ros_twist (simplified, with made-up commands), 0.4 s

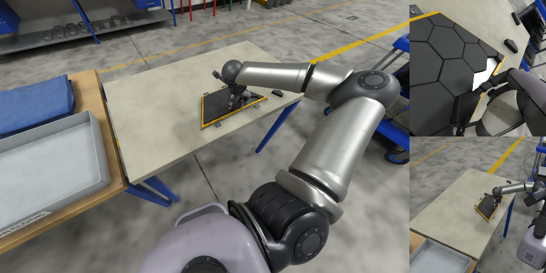R 476 -314 31, -2 15 -99, 15 -98 -15, 35, tips 13 6 104, 13 69 105, 5 38 53, -8 36 47. Base. Head -21 58. Camera 115 -27 474, 50 -19 -85, -36 -93 0

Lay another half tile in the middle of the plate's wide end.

twist: {linear: {x: 0.000, y: 0.002, z: -0.001}, angular: {x: 0.00, y: 0.00, z: 0.00}}
gripper: {position: 0.038}
thumb: {thumb_x: -0.001, thumb_y: -0.039, thumb_z: 0.001}
index: {index_x: -0.003, index_y: 0.038, index_z: 0.003}
middle: {middle_x: 0.000, middle_y: 0.000, middle_z: 0.000}
ring: {ring_x: 0.000, ring_y: 0.000, ring_z: 0.000}
cmd_vel: {linear: {x: 0.000, y: 0.000}, angular: {z: 0.000}}
head: {pan: 0.00, tilt: 0.00}
